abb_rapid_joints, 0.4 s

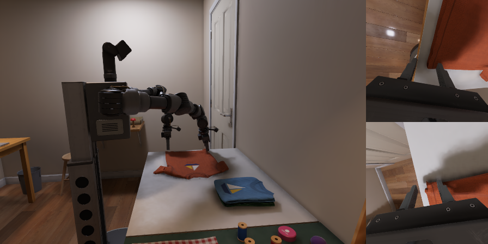R joints 87 -23 -125 36 -46 17 -7, 643 146 32, 24 26 -94, -13 -95 -29, 50. L joints 95 42 -123 128 -50 -10 -21, 379 214 29, -5 -25 -97, -16 -95 25, 50. Torso joints 718. Base. Camera 148 -1148 468, 24 95 -18, 97 -25 -2
T_ROB_R: MoveAbsJ [86.8,-23.4,-125.1,36.3,-45.6,16.5,-7.1], vmax, fine, tool0;
T_ROB_R: g_MoveTo 49.7;
T_ROB_L: MoveAbsJ [94.7,41.5,-122.7,127.8,-49.8,-9.6,-20.8], vmax, fine, tool0;
T_ROB_L: g_MoveTo 50.2;
Set_torso [717.5];
Set_base [0.0,0.0,0.0];

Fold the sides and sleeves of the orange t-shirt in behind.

T_ROB_R: MoveAbsJ [89.4,-22.3,-123.1,39.3,-47.1,16.1,-6.5], vmax, fine, tool0;
T_ROB_L: MoveAbsJ [97.6,43.1,-121.9,129.3,-51.4,-7.0,-20.0], vmax, fine, tool0;
